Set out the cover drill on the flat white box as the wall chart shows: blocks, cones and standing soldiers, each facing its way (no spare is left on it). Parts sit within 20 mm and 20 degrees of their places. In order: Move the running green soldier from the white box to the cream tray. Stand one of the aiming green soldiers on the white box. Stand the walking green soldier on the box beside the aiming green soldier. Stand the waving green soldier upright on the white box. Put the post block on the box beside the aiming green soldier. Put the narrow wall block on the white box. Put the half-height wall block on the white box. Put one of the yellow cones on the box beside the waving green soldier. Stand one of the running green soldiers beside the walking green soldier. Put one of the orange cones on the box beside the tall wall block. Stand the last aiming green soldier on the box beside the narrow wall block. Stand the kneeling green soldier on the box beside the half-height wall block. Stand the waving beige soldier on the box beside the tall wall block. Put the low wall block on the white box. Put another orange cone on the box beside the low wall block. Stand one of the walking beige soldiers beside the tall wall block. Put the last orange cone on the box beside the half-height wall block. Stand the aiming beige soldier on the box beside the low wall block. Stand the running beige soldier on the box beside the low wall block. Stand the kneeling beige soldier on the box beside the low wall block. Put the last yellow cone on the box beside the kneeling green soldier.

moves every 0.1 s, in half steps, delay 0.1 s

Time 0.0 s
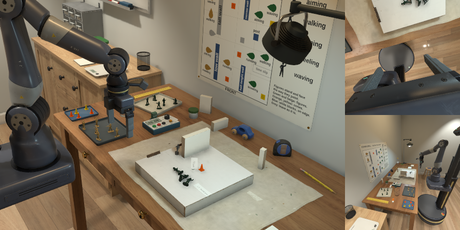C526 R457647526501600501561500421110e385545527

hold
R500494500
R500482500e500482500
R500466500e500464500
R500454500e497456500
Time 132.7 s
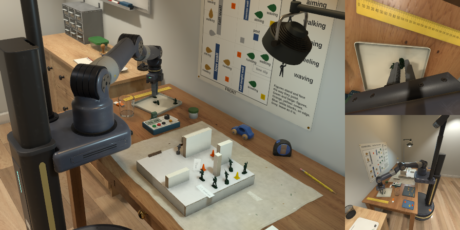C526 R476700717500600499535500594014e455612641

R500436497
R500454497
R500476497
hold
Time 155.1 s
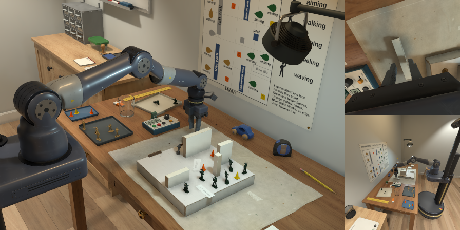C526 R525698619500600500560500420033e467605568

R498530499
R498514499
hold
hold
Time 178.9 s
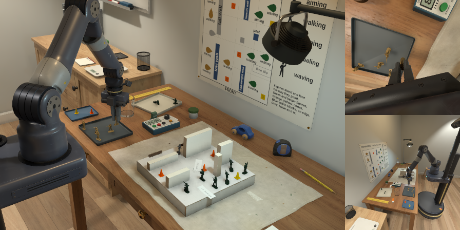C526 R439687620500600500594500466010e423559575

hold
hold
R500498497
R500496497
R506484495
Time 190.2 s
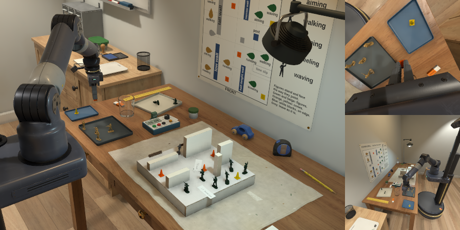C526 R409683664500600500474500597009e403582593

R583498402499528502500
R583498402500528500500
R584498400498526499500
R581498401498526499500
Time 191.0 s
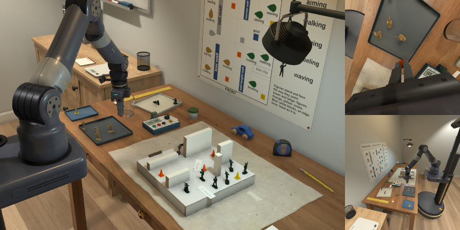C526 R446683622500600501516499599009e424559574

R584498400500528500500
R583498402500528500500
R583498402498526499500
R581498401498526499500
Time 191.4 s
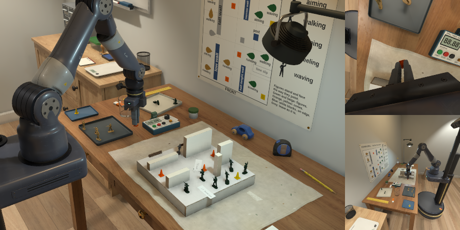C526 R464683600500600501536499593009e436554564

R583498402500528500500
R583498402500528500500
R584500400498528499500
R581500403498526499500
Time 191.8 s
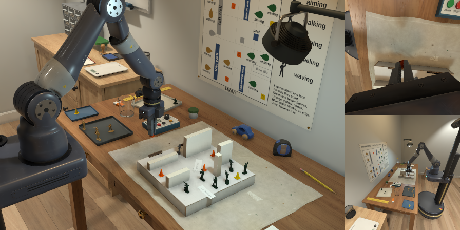C526 R482683579500600501554499584009e447553551

R583500402498526499500
R583498402498528499500
R584500403498528499500
R583502405500526500500
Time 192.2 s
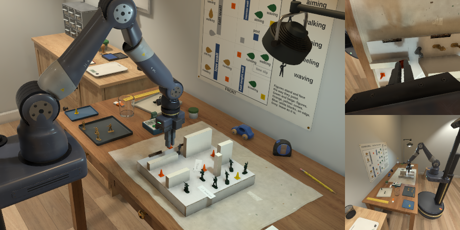C526 R498683560500600500568500573009e457554539

R574514410500524500500
R564528423498522499500
R542542449498514499500
R522544474498508499500
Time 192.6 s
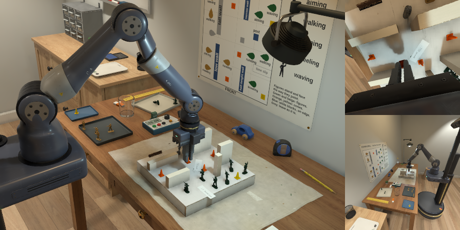C526 R516687540500600500582500558009e467560528

R508536489
R501522498
R499508502
R497502500500500500510
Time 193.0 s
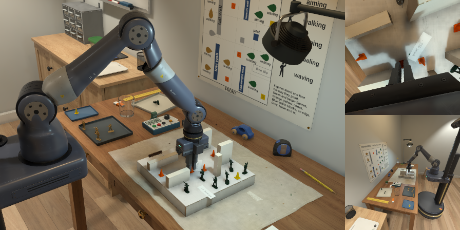C526 R518694538500600500583500556009e472566527

R498498499500500500508
R498498499
hold
hold
hold
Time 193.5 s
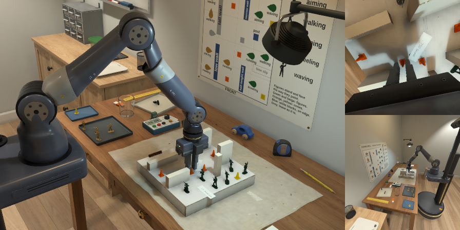C526 R518694538500600499583500556017e472566527

hold
hold
R497500500
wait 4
R498496499
R497478500
R492460507
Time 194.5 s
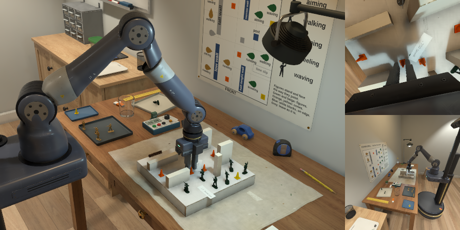C526 R518694538500600499583500556017e472566527

R471458529501508498500
R449466552500516500503
R430480570500520500500
R421492581500524500500
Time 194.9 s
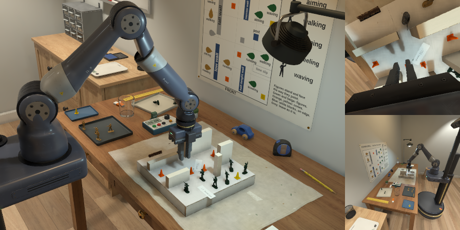C526 R510686546500600500587500549020e465559530

R415498584500526500500
R418500584502524501500
R418500584502524501500
R419498582500524500503
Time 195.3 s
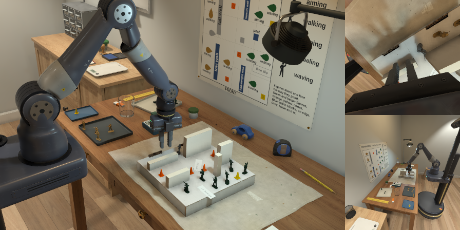C526 R492685565500600500595500532020e456555541

R418498584500524500500
R418498584503526500503
R418500584503526500500
R418500584502524501500
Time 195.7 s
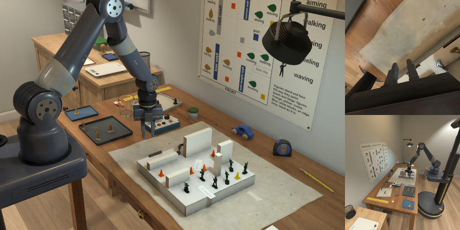C526 R474685583501600500599499513025e446553553

R418500584500524500500
R418498584500526500500
R421498583502524501500
R420500585502524501504
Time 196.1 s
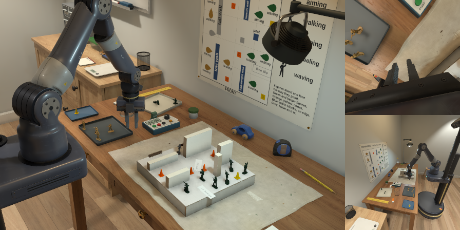C526 R458685600501600499600499497025e435554564

R418500584502526501500
R419498582502524501504
R427500575502522501500
R438504564500520500500
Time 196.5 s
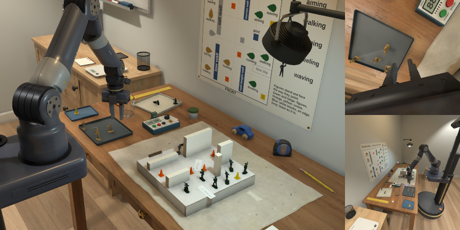C526 R438686620500600499597500477029e423558574

R457506545500514500500
R473508527503508500500
R487506510
hold
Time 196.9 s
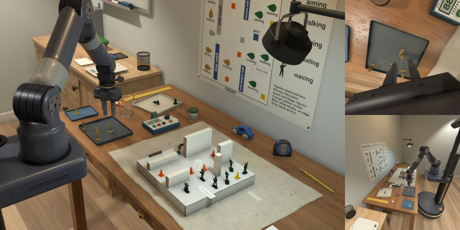C526 R429687629501600500595499468029e417562579

hold
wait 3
R502498497
hold
hold
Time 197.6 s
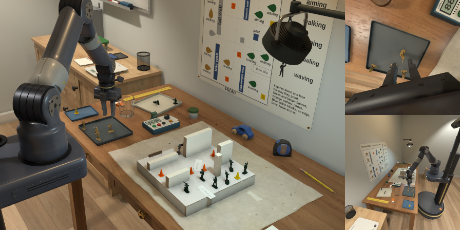C526 R429687630500600500595500468029e417562579

hold
R500520497500498500497
R500544497500496500500
R500558500500496500500
R500560497500496500497
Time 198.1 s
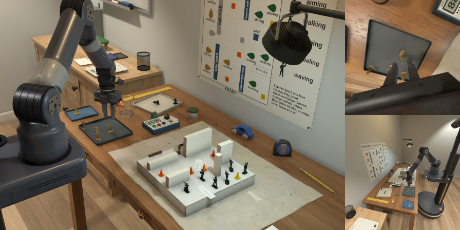C526 R430690629500600500595500469026e417565582

R500548497
R500530497
R500514497
hold
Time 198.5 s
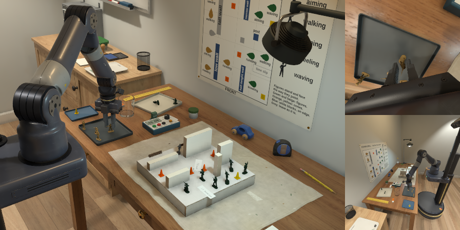C526 R430703630500600500596500471023e418573586

hold
R501498498500500500497
R501498498500500500496
R500498497
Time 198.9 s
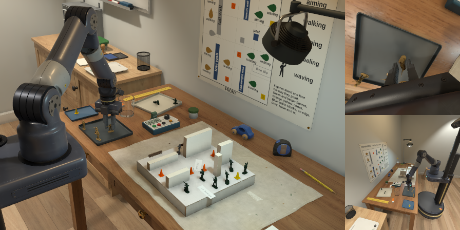C526 R430703630500600500596500471021e419573586

R500498497502500501497
hold
R500498497500500500497
R498498499
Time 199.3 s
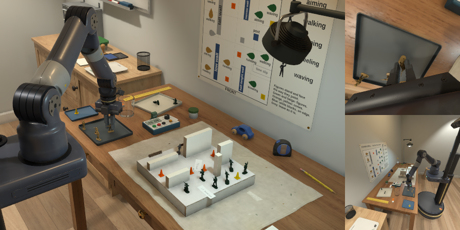C526 R430703629500600500596500471016e419573586

R498498499500500500497
hold
hold
R501496498500500500496
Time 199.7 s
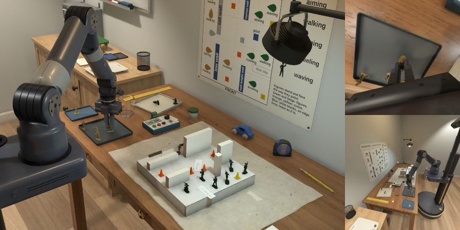C526 R429703629500600500596500471012e419573586

R501480498500500500509
R501460498
R500438497
R500426500
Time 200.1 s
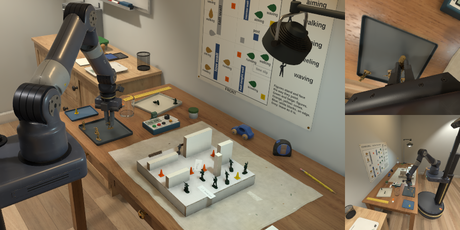C526 R430699629500600500596500471012e418570585

R498436499
R500458497
R501478498
R501492498
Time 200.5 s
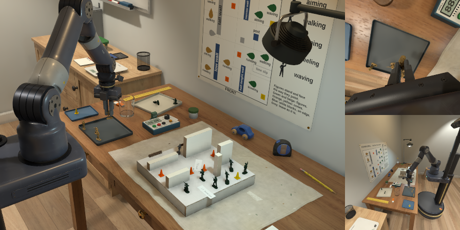C526 R429686630500600500596500471012e417562579

hold
hold
R506484492500498500500
R516470482500494500500
R537472460500484500500
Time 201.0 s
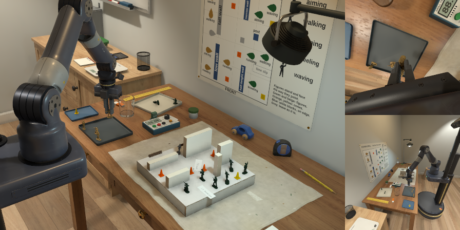C526 R431683629500600500596500472012e417560578

R556482437500474500500
R574492420500466500500
R581496413500462500500
R585498411500462500500
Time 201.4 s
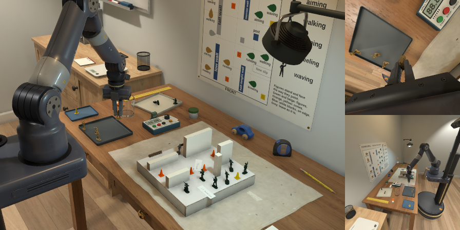C526 R444680615500600500600500493012e423554570

R584498410500462500500
R583500412498462499500
R583498412498462499500
R584498410500462500500
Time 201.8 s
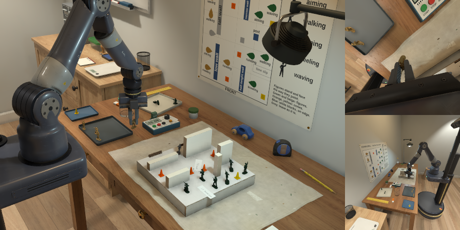C526 R462681596500600500598500521012e434551561

R584498410500462500500
R583500412498462499500
R580504415498462499500
R574518423500466500500
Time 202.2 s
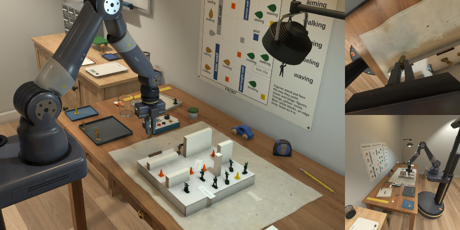C526 R479680579500600500589500545012e445550550

R560534435500472500500
R538542459498482499500
R518542479498492499500
R506532495
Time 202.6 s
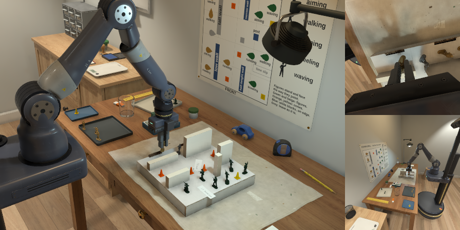C526 R492688565499600500578501563012e456555544

R501520498501498498500
R498508499
R498502499500500500510
R498498499500500500509
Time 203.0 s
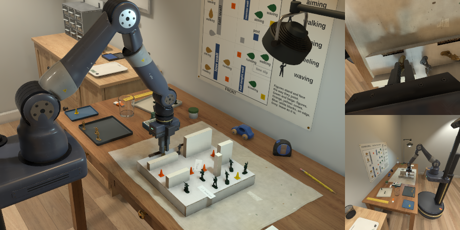C526 R493692565500600500577500564012e459559545

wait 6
R498500499
hold
hold
hold
hold
R498496499
R498478499
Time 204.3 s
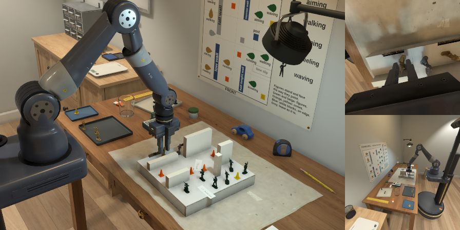C526 R493692565500600500577500564021e459559545

R493458502500504500500
R470450520500516500500
R440456538500530500500
R416474553500542500500
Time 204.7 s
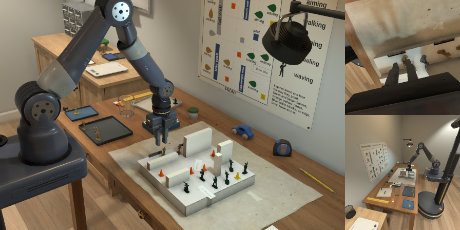C526 R488684568500600500582500557021e454554544

R404492559500550500503
R398498564500554500500
R395498564500554500500
R398500564500554500500
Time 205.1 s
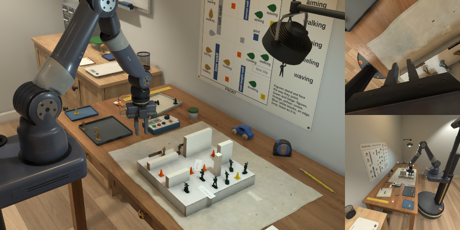C526 R467682581501600500597500523024e441549552

R398500564502554501500
R398500564502554501500
R398500564502554501503
R398500564502554501500
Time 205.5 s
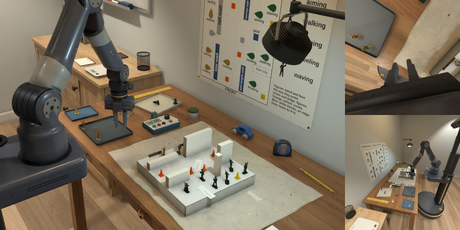C526 R444682596500600499598500482024e428548561

R401502563502552501500
R409508559500548500500
R422516549500540500500
R449524532502526501500
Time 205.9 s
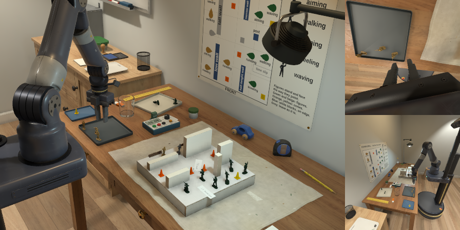C526 R424683609501600499585499447027e415550569

R473526517502516501500
R489516504
R497504500
hold
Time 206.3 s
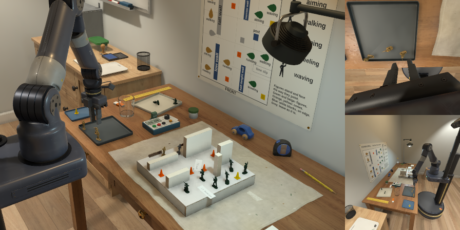C526 R418687612500600499579499439027e411554574

R501500498
hold
hold
R501498498
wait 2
R501522498500502500497
R503546500500502500496
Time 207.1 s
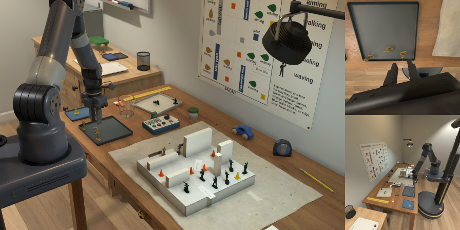C526 R418687612500600500579500439027e411554574

R501558498
R501558498503500500497
R500546497
R500528497
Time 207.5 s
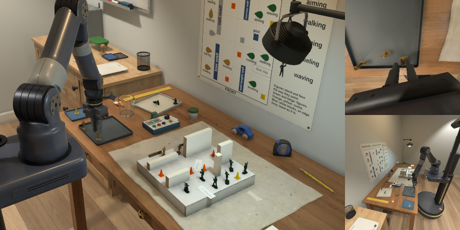C526 R418701613500600500579500438020e412563581

R500514497500500500500
R501504498
hold
R500498497500500500497
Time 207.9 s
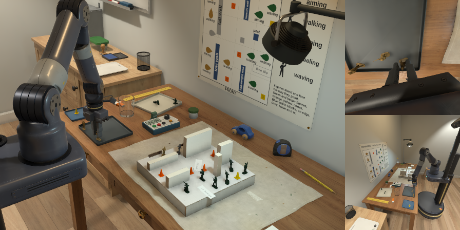C526 R418703613500600500579500438020e413566583

R500498497500500500496
hold
R501498498500500500497
hold
